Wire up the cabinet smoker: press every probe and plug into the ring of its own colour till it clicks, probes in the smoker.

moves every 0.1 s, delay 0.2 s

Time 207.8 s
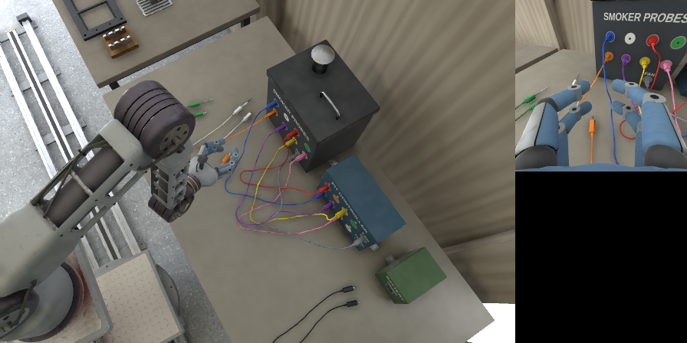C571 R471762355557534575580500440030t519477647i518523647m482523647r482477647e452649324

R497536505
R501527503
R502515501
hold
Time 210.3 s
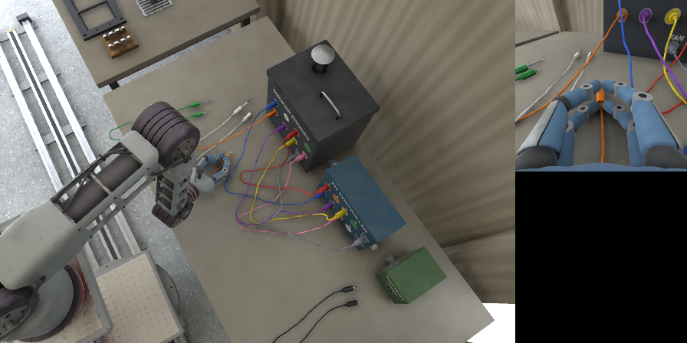C571 R468785356556534575580500440000t519494647i518508647m482509648r482490647e451672328

Rt500509496i500488494m500485493r500514494
Rt500510495i500486493m500483492r500516493
hold
R500499500i500486494
R499489499
R499476498
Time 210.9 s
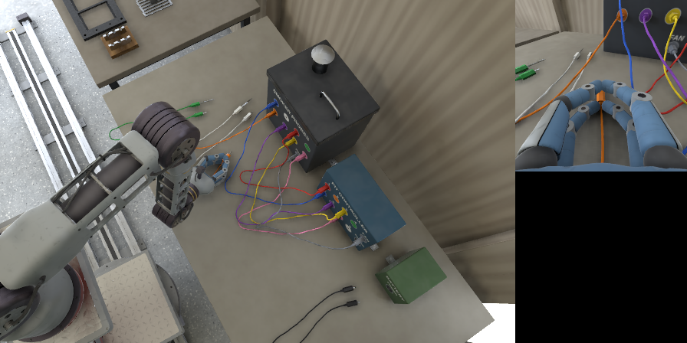C571 R468785356556534575580500440000t519496646i518507646m482508647r482491647e451672328

R499462498
R499453499
R500447499500502500500
R502446498500504500500
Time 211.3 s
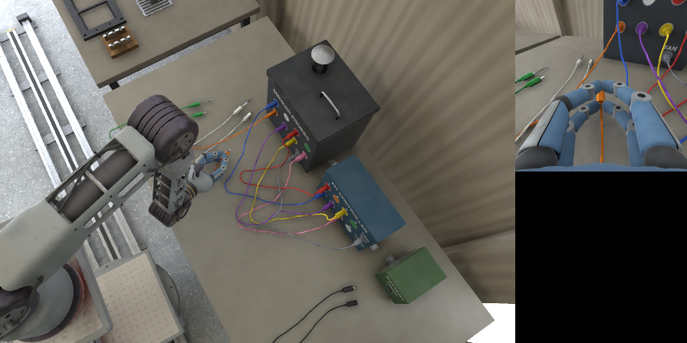C571 R468773355556535575580500440000t519496646i518507646m482508647r482490647e450657327

R511450494500506500500
R521457487500508500500
R533471479501509500500
R540485474500509500500
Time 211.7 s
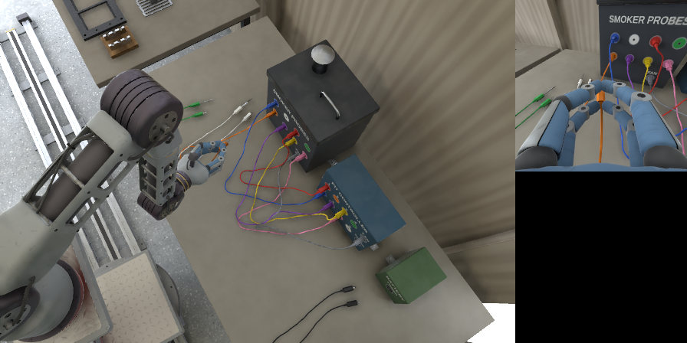C571 R471751353561535571576500435000t519496646i518507646m482508647r482490647e448634323

R545495471500510499500
R545499471500511499500
R546501470500511500500
R545501470500510500500
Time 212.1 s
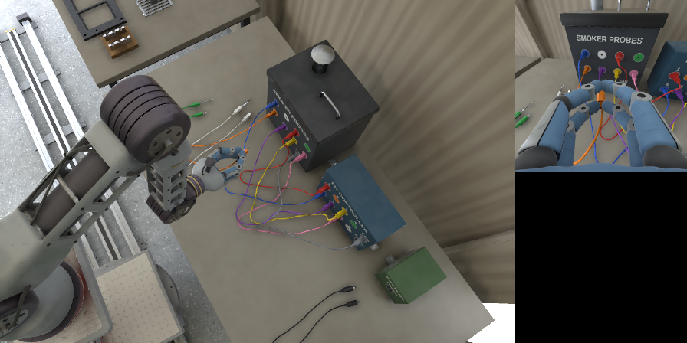C571 R488745341571534562566500425000t519496646i518507646m482508647r482490647e457630311

R545500470500509500500
R546500471500508500500
R546500470500506500500
R545501470500504500500
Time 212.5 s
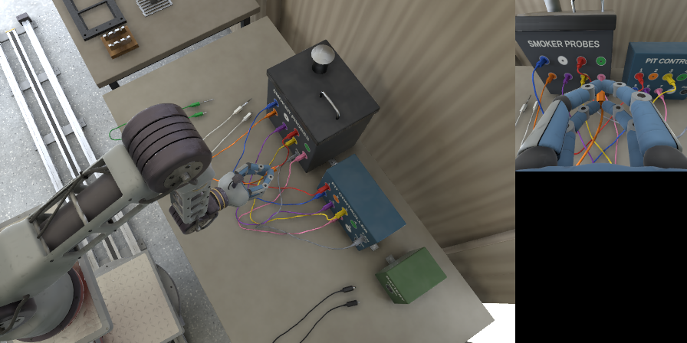C571 R508745328578535551555500416000t519496646i518507646m482508647r482490647e466629297

R545501470
R545504471500501500500
R541514475
R534524481
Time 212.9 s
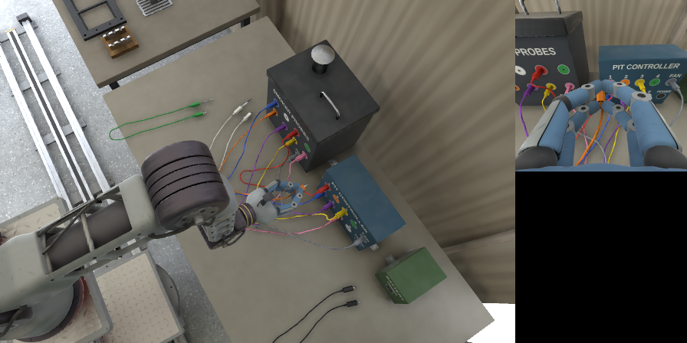C571 R528746315581534548551500414000t519496646i518507646m482508647r482490647e473630281

R521528489
R509525496
R502515501
R500506501
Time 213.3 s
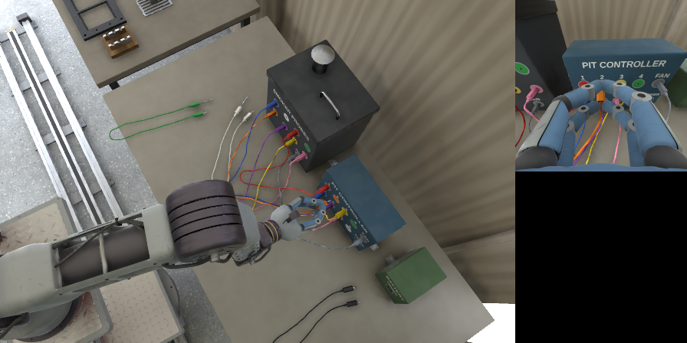C571 R540756308581534547550500414000t519496646i518507646m482508647r482490647e479641275

R500500500
R500500500
hold
R503500502
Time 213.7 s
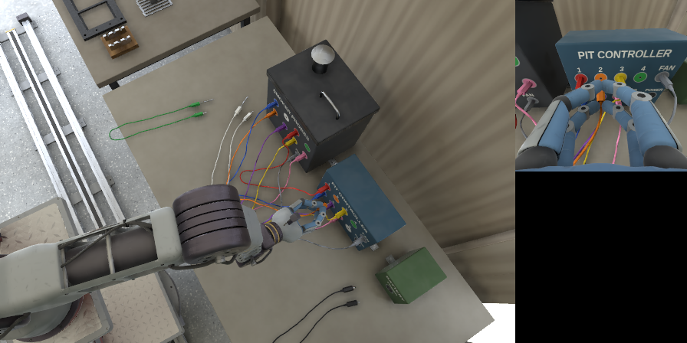C571 R540758308581534547550500414000t519496646i518507646m482508647r482490647e479642276

R507499504
R508499505
R507500505
R506500504
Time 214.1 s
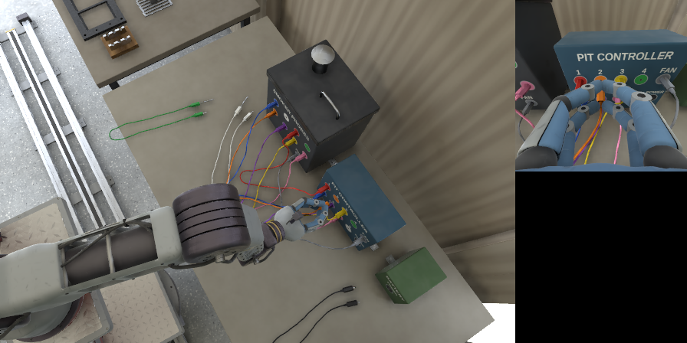C571 R542758310581534547550500414000t519496646i518507646m482508647r482490647e479642276

R505500502
R504500501
R503500502
R503500502
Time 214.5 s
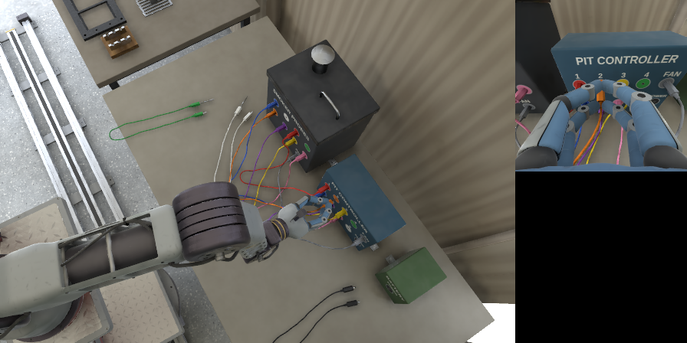C571 R545758311581534547550500414000t519496646i518507646m482508647r482490647e479643277

R503500502
hold
R502500501
hold
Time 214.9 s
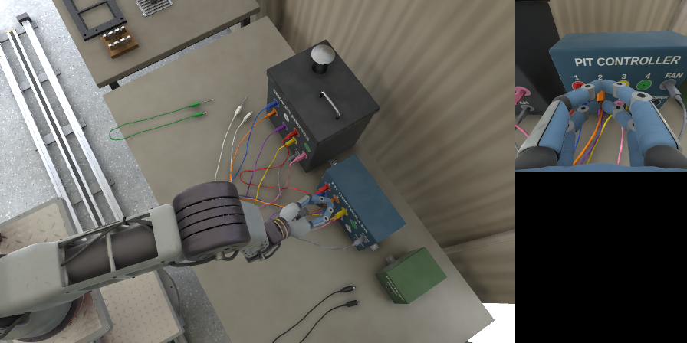C571 R545758312581535547550500414000t519496646i518507646m482508647r482490647e479643277

hold
R505499503
R508499505
R509499505
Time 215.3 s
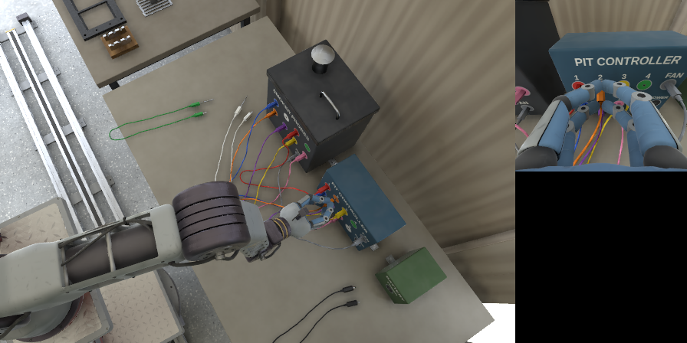C571 R546758312581535547550500414000t519496646i518507646m482508647r482490647e479643277

R510498505500500499500
R511498506
R511498507
R509499506
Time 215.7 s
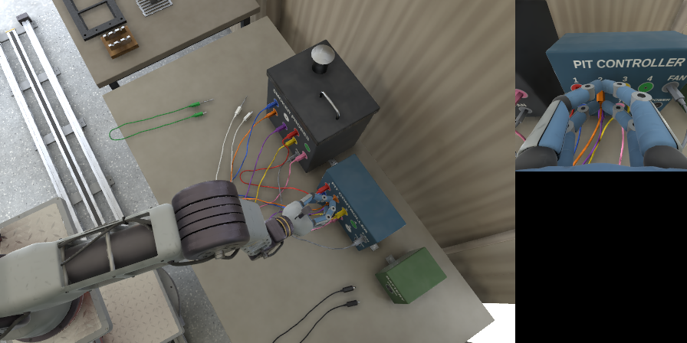C571 R548758313581535547550500414000t519496646i518507646m482508647r482490647e479643278

R509499505
hold
hold
R504500502t500507497i500489495m500486495r500513495
R498499499t500496499i500500498m500497498r500503498
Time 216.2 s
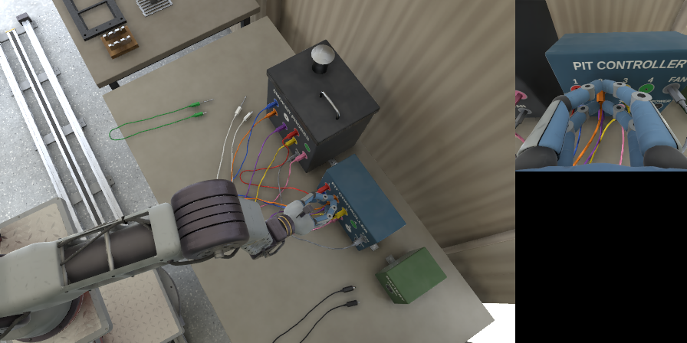C571 R548758313581536547550500414000t519496646i518507646m482508647r482490647e479643278

R492495496t500485500i500512500m500510500r500491500
R484489493t500482501i500516501m500515500r500487500
R476479493t500486500m500515500r500486500
R472470498t500494500m500509500r500492500
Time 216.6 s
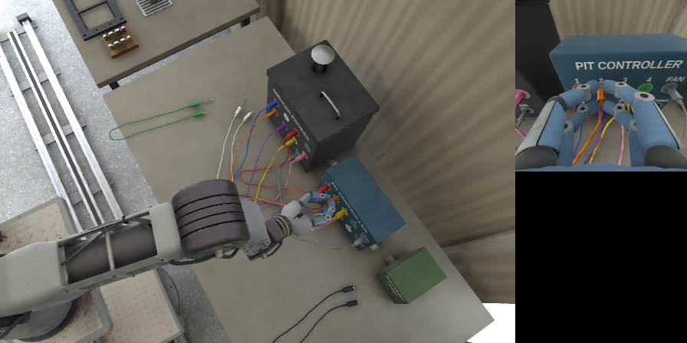C571 R544756311581535547550500414016t519483646i518515646m482515646r482485646e478640277

R468467509500498500500t500498500i500503500m500503500
R467469520500496500500
R467479531500494500500
R469490539500494500500
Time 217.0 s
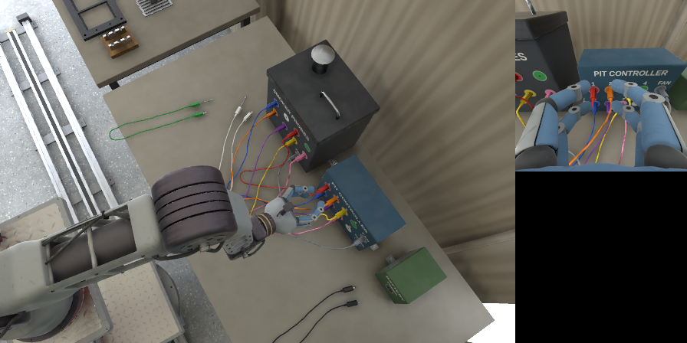C571 R531743315580534549553500415030t519477647i518523647m482523647r482477646e472626280

R471497544500493500500
R472500545500492500500
R473501545500491500500
R472501545500491500500
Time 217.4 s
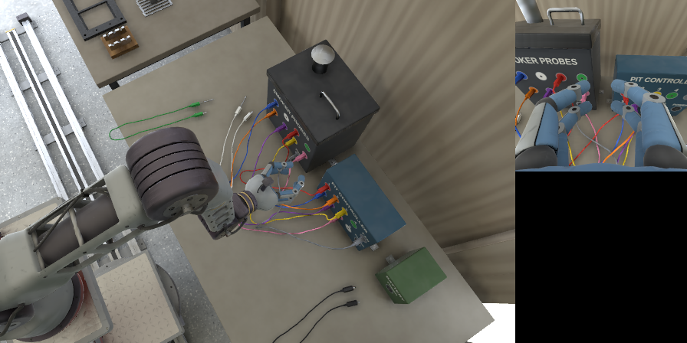C571 R518740333574535557561500421030t519477647i518523647m482523647r482477646e465623293

R472501545500491500500
R472501545500491500500
R472501545500490500500
R472501544500490500500
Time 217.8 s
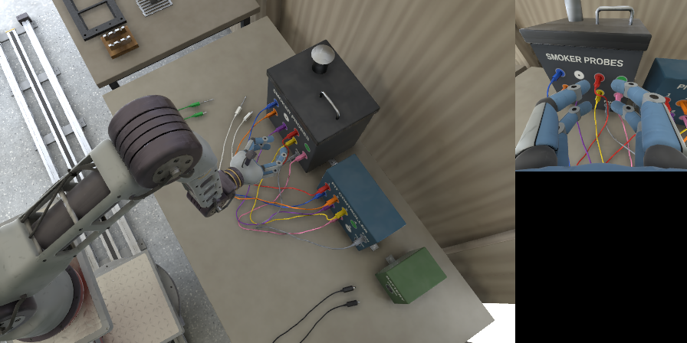C571 R506740353566535566571499429030t519477647i518523647m482523647r482477646e458624306

R473501544501490500500
R473500545501491500500
R473500545500491500500
R472501545500491500500
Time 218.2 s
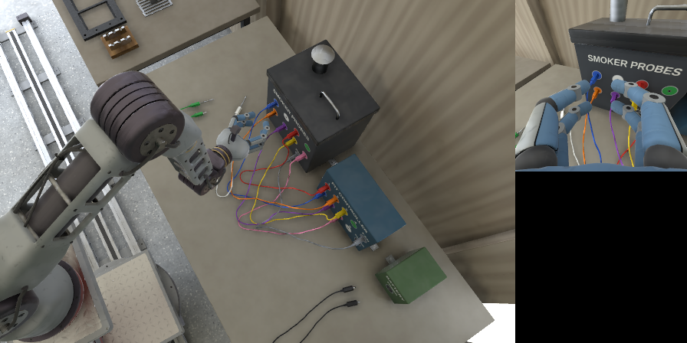C571 R494741372556534575580500440030t519477647i518523647m482523647r482477646e450625316

R473504544500492501500
R474510543500493501500
R479522537500493500500
R485536529500494500500
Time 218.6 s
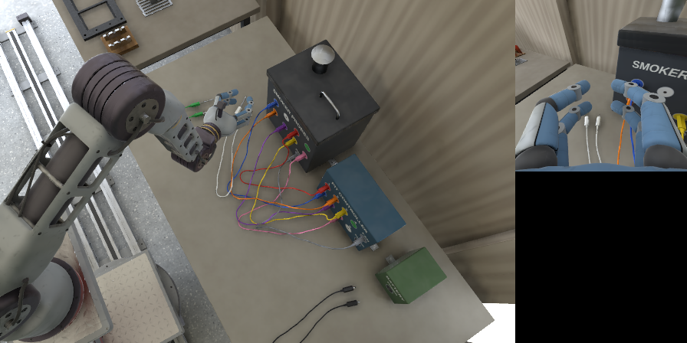C571 R482743392547534581587500450030t519477647i518523647m482523647r482477646e441628326

R493546518500496500500
R498551509
R501551504500499500500
R501548503
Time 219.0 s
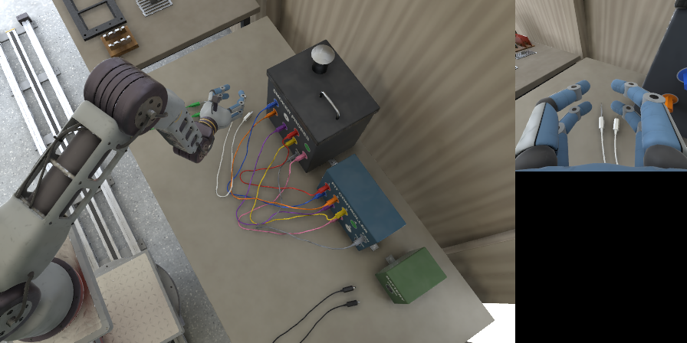C571 R478761401542534584589500455030t519477647i518523647m482523647r482477646e441646333

R502539502
R501529501
R501516500
hold
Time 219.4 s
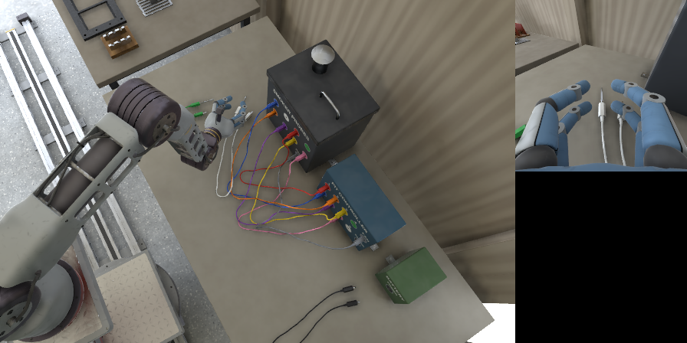C571 R479778402541534584590500456030t519477647i518523647m482523647r482477646e443663334

hold
hold
R499504499t500502500i500498500m500498500r500501500
R498508498t500505500i500495500m500495500r500504500
R498511498t500505500i500495500m500495500
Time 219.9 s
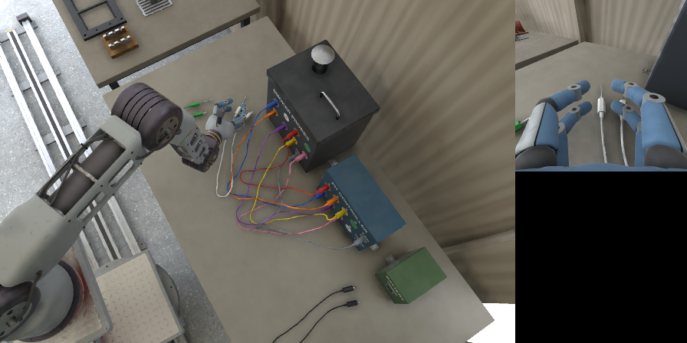C571 R479779402542534584590500456030t519477647i518523647m482523647r482477646e443665334

R499511499t500505500i500495500m500495500r500504500
R500509500r500504500
R501506500t500504499i500494498m500495498r500505499
R500504499t500501500i500499500m500499500r500500501
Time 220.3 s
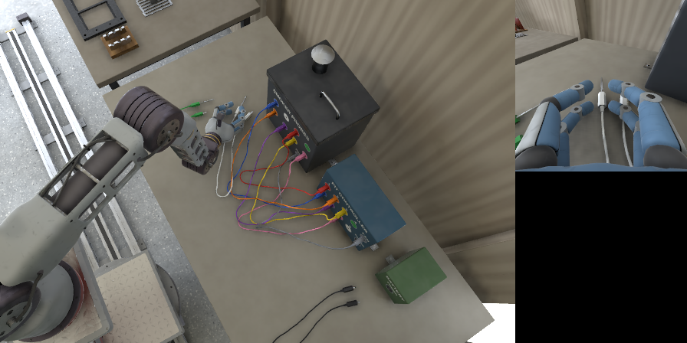C571 R478784401542535584590500456019t519483647i518517647m482518647r482481646e443669335

Rt500501500i500499500m500499500r500501500
R500501500t500499500i500502500m500501501
Rt500501500i500499500m500500501r500501500
Rt500505500i500496500m500496500r500504500
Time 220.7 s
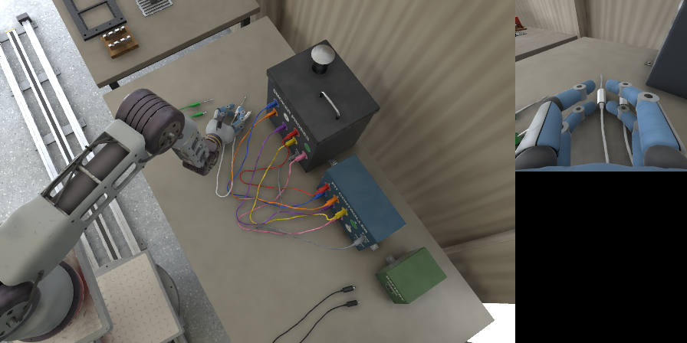C571 R478785401542534584590500456014t519485647i518515646m482515646r482484646e443670334

Rm500495500
Rt500505500i500496500m500495500r500505500
Rt500505500i500495500m500495500r500505500
Rt500505500m500494500r500505500
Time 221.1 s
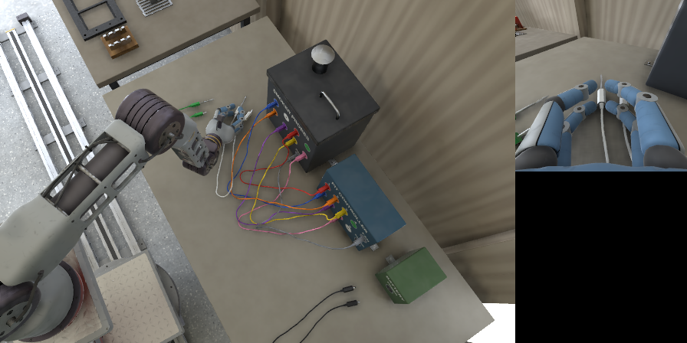C571 R478785401542534584590500456007t519489647i518512646m482513647r482486647e443670334

Rt500505500i500495500m500494500r500505500
Rt500505500i500495500m500494499r500506500
Rt500505500i500495500m500498499r500501499
Rt500505500i500494500r500501499
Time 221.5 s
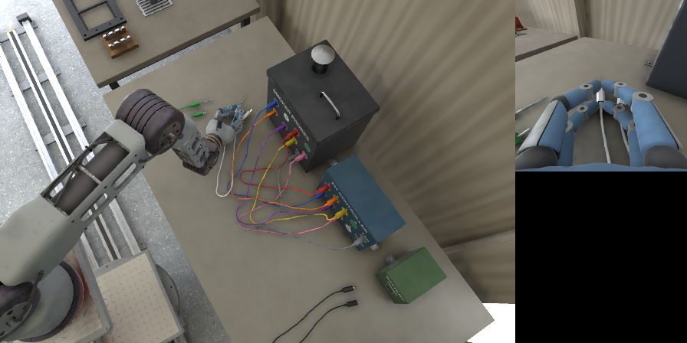C571 R478785401542534584590500456000t519494647i518508647m482509648r482489647e443670334

Rt500505499i500492499
Rt500505498i500493497m500493498r500506498
Rt500509496i500487494m500488496r500512496
Rt500513494i500483491m500483493r500517494
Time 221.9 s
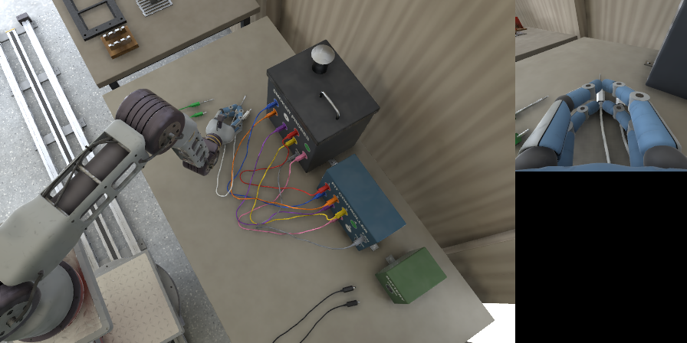C571 R478785401542534584590500456000t519495648i518508649m482509647r482489647e443670334

Rt500512493m500483492r500517493
Rt500512493i500482491
Rt500512494
hold
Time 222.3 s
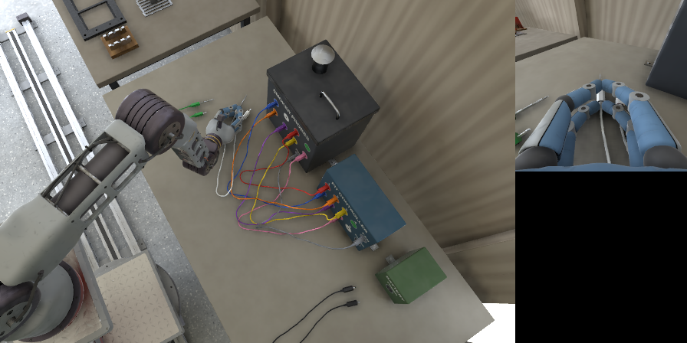C571 R478785401542534584590500456000t519497648i518507648m482508648r482491647e443670334

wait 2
R499490499
R498478497
R498465494500501500500
R498457492500504500500
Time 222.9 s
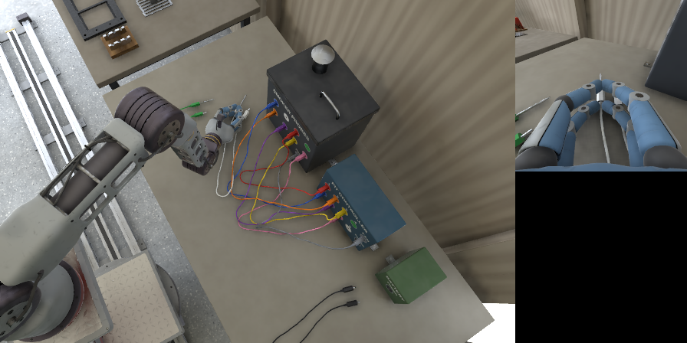C571 R478781400542535584590500456000t519496648i518507648m482508648r482491647e443665334

R497452492500509500500
R496452492500514500500
R496455492500517500500
R498458492500518500500
